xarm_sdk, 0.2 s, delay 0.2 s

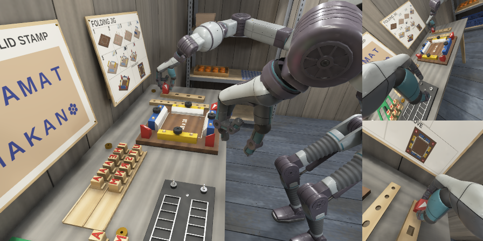R 802 -419 59, 0 0 -100, 91 -42 0, 17, tips 21 31 153, 23 82 155, 9 54 93. L 710 339 213, 0 0 -100, -49 87 0, 26, tips 22 -26 153, 22 -90 155, 9 -54 93. Camera 893 695 479, -14 -86 -50, -99 15 1
right.set_servo_cartesian([802.2, -419.4, 58.9, 179.8, -0.1, 65.2])
right.set_gripper_position(119)
right.move_thumb(21.5, 30.9, 153.1)
right.move_index(23.1, 81.8, 155.0)
right.move_middle(8.6, 54.0, 93.0)
left.set_servo_cartesian([709.6, 339.5, 212.8, -179.9, 0.0, -150.4])
left.set_gripper_position(186)
left.move_thumb(21.9, -25.9, 153.3)
left.move_index(21.8, -90.4, 154.8)
left.move_middle(8.8, -54.3, 92.6)

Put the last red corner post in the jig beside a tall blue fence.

right.set_servo_cartesian([802.3, -419.5, 63.7, 179.8, -0.1, 65.2])
right.set_gripper_position(0)
right.move_thumb(23.6, 54.3, 147.2)
right.move_index(27.0, 58.9, 147.6)
right.move_middle(8.7, 53.8, 87.0)
left.set_servo_cartesian([709.7, 339.3, 212.8, -179.9, 0.0, -150.4])
left.set_gripper_position(187)
left.move_thumb(21.8, -26.0, 153.3)
left.move_index(21.7, -90.1, 154.8)
left.move_middle(8.8, -54.5, 92.5)
